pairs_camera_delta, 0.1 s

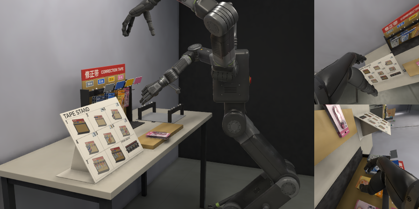R -74 -18 1991, -64 64 41, -40 18 -90, 47, tips 15 16 124, 24 78 125, 7 78 125, -10 40 66, -22 39 59. L -74 -304 1421, 1 98 20, 97 4 -25, 96, tips 15 12 123, 21 -106 124, 4 -106 125, -13 -107 122, -28 -104 102. Base. Camera 542, -1 -98 -19

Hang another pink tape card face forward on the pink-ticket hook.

R: position x=+21 y=+24 z=-50 rotation rx=-4.5 ry=+2.4 rz=-9.2 grip=+1 thumb thumb_x=+0 thumb_y=+0 thumb_z=+0 index index_x=+0 index_y=+0 index_z=+0 middle middle_x=+0 middle_y=+0 middle_z=+0 ring ring_x=+0 ring_y=+0 ring_z=-1 little little_x=+0 little_y=-1 little_z=+0 | L: position x=+0 y=+0 z=+0 | base forward=+0 left=+0 turn_left=+0.0
